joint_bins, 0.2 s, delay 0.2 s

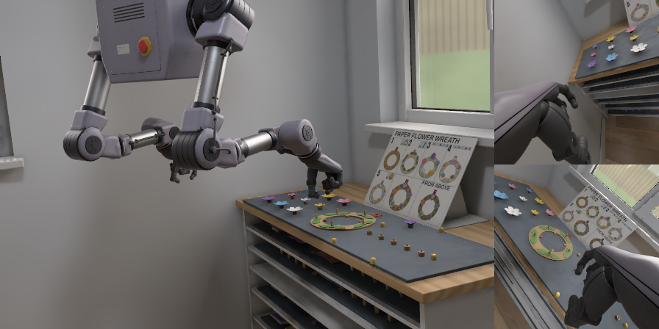R joints -31 2 125 -5 -57 11, 306 -291 150, 1 1 -100, 99 -15 0, 22, tips 15 21 109, 23 73 110, 5 43 74, -11 40 66, -27 37 59. L joints -31 1 126 -6 -58 11, 305 289 154, 0 0 -100, -99 -15 0, 33, tips 15 -14 111, 24 -79 112, 5 -44 74, -11 -40 66, -27 -38 59. Torso joints 654. Base. Camera -1036 -1217 519, 73 66 -16, 66 -75 -7

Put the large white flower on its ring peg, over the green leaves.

128 127 128 128 128 128 59 128 128 128 128 128 128 128 128 128 128 128 128 128 128 128 128 129 128 128 128 128 87 128 128 128 128 128 128 128 128 128 128 128 128 128 128 128 128 130 140 104
